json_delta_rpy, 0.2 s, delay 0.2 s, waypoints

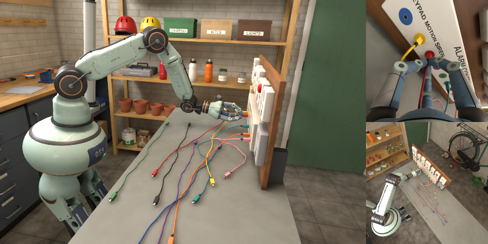R 656 284 88, 99 -2 -14, 6 -86 50, 2, tips 0 -8 145, 10 7 146, -6 5 145. Base. Camera 621 -855 477, -19 91 -36, 98 22 3

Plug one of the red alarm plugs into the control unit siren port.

{"arm": {"position": {"x": -10.4, "y": 0.3, "z": 5.5}, "rotation": {"roll": -0.1, "pitch": 0.7, "yaw": 0.1}, "grip": 0.21, "thumb": {"thumb_x": 0.0, "thumb_y": -18.1, "thumb_z": 1.4}, "index": {"index_x": 9.6, "index_y": 4.5, "index_z": 0.4}, "middle": {"middle_x": -13.0, "middle_y": 6.5, "middle_z": 1.0}}, "base": {"forward": -0.2, "left": 0.2, "turn_left": 0.0}}
